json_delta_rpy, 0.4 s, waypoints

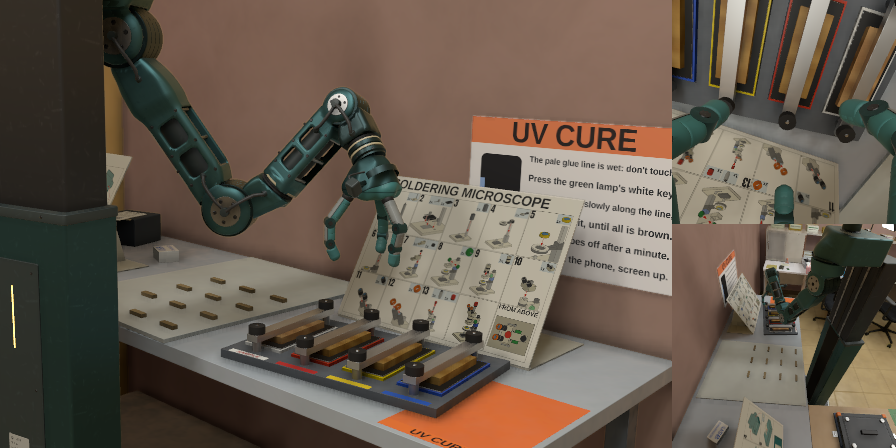R 206 -419 173, 1 0 -100, 37 93 0, 100, tips 0 -58 153, 51 29 153, -51 29 153. Base. Camera -1015 -1041 467, 86 48 -18, 49 -87 2

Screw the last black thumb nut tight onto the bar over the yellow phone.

{"done": true}
